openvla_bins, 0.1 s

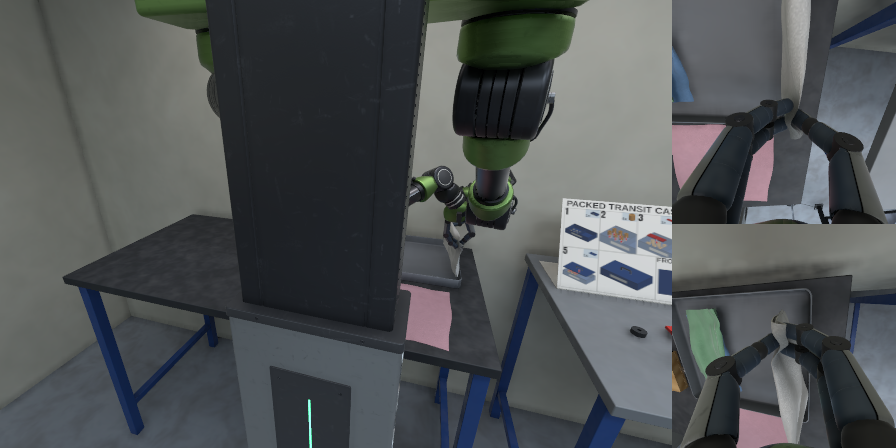R 459 -7 1207, -17 77 61, 94 31 -12, 0, tips 0 -12 144, 12 3 145, -12 1 145. L 398 62 1034, 12 86 50, 95 5 -30, 0, tips 0 14 145, 12 1 146, -12 0 146. Base. Camera 577, 1 -93 -38

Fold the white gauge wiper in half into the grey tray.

129 130 128 127 129 124 0 128 128 128 128 128 128 128 128 128 126 130 129 128 126 129 0 128 128 128 128 128 128 128 128 128 128 128 128
